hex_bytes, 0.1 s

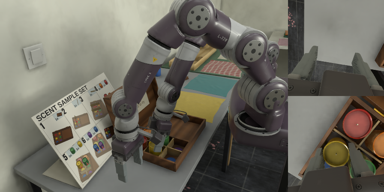R 9 588 747, -26 96 -7, -24 0 97, 51. L -72 517 547, -1 100 0, 51 0 86, 73. Base. Camera 650, -3 45 89, 100 6 0

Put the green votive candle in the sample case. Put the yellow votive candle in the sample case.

7FE7FC81380080080090C8008008008008008003A1800800800
